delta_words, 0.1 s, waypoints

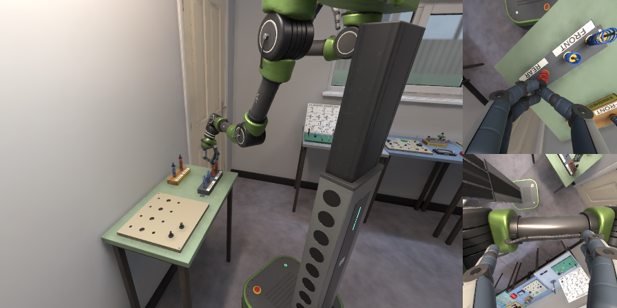R 401 -105 1110, 0 100 0, -63 0 78, 126, tips 0 -75 146, 12 74 147, -12 74 147. L -102 581 1121, 14 99 7, -87 16 -47, 0, tips 0 9 144, 12 -10 147, -12 -5 145. Base. Camera 1537, 1 43 90, 100 -2 0

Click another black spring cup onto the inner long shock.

R left 1 L down 8 near 1 tipleft 1t500497499i500506498m500500500 B500500500
